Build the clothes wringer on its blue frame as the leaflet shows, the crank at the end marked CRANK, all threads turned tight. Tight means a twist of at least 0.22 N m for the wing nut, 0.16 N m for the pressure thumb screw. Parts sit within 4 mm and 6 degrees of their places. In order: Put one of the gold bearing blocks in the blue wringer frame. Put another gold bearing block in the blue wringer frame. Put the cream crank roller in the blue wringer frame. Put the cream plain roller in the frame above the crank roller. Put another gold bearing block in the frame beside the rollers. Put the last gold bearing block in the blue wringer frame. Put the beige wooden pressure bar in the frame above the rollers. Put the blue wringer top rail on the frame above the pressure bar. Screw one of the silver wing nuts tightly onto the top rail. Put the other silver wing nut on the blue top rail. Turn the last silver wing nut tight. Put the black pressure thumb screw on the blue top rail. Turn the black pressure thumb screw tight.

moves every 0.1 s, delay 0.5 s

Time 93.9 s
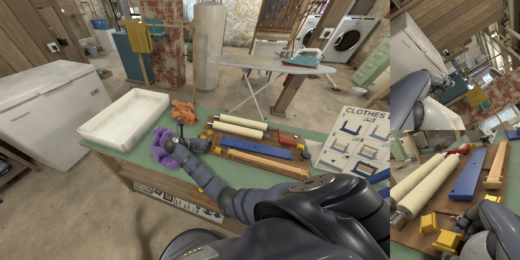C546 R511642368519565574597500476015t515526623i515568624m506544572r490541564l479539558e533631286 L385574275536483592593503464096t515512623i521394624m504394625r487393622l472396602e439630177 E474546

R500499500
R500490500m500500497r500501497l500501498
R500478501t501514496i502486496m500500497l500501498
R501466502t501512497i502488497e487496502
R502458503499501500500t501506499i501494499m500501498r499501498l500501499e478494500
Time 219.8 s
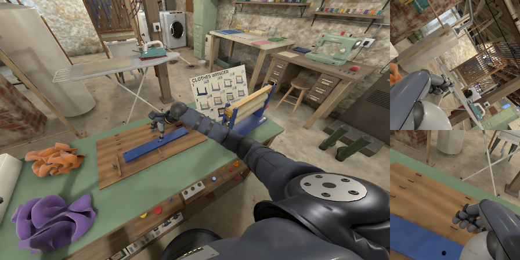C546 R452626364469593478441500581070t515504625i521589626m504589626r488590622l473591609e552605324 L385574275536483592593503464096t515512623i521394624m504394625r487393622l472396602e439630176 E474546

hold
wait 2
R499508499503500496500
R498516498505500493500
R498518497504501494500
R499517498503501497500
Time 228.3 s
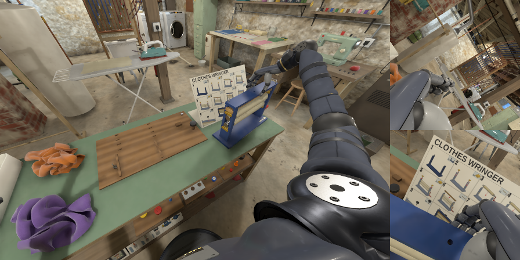C546 R575584398480596482436501577055t515510625i521581626m503580626r487580622l472580609e604570319 L385574275536483592593503464096t515512623i521394624m504394625r487393622l472396602e439630176 E474546

R501492500
R501486500m501500500
R500485499t500501500
R500487499
R500492499
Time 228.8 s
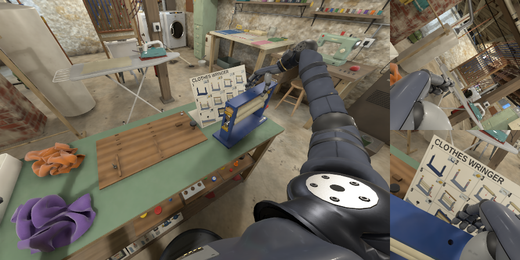C546 R575584398481596482436501577074t515502624i521591626m503591626r487591622l472592608e604570319 L385574275536483592593503464096t515512623i521394624m504394625r487393622l472396602e439630176 E474546

hold
hold
hold
hold
hold
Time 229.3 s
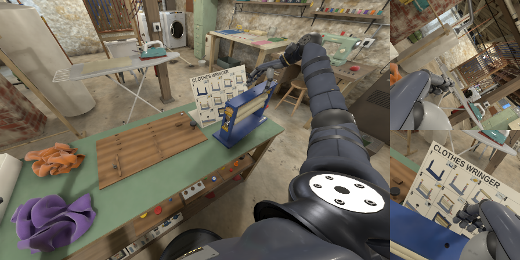C546 R576577398481596482436501577073t515503624i521591626m504591626r487591622l472592608e603568321 L385574275536483592593503464096t515512623i521394624m504394625r487393622l472396602e439630176 E474546

R501500500
hold
hold
R500500500
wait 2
Rt500499500i499502500m500494498r500498500
Rt501494500i498507500m500477490r500484497l501492502
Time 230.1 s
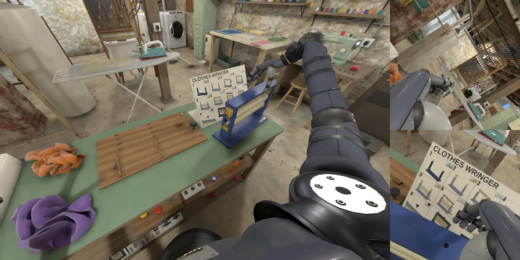C546 R576577398481596482436501577073t515503624i521591626m504591626r487591622l472592608e603568321 L385574275536483592593503464096t515512623i521394624m504394625r487393622l472396602e439630176 E474546

Rt500489500i496512499m501457469r501462482l504468499
Rt500487499i495512498m502461455r502453458l507447478
Rt500491498r502467449l505455455
Rr501486463l502478457
Rm500498493l500498474
Rt500499500m500500495r501500496l500501492
Rl501500497
Rm500500498l501500498
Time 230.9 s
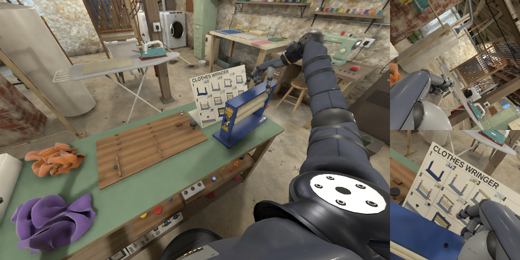C546 R576577398481596482436501577070t515490624i515605624m506545583r489542583l479540589e603568321 L385574275536483592593503464096t515512623i521394624m504394625r487393622l472396602e439630176 E474546

R498499499t500509501i500496501r500500499l500502497
R487496494500497500500t500512502i500489502
R474492487500493500500t500512501i500489501
R462488482501490500500t500512500i500486500
R456486479501489501500t500510500i500489500
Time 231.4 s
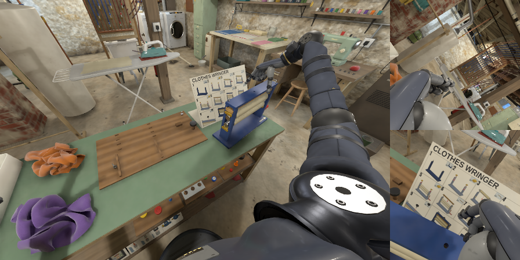C546 R576577398481596482436501577072t515488623i515606624m506544574r490540567l479538562e603568321 L385574275536483592593503464096t515512623i521394624m504394625r487393622l472396602e439630176 E474546

R454486477501488501500t500511500i500488500
R453487476501488502500t500513500i500487500
R453490477502487502500t500511500i500488500
R452494477502486502500t500510500i500488500
R452499476503485502500t500509500i500488500e486509507
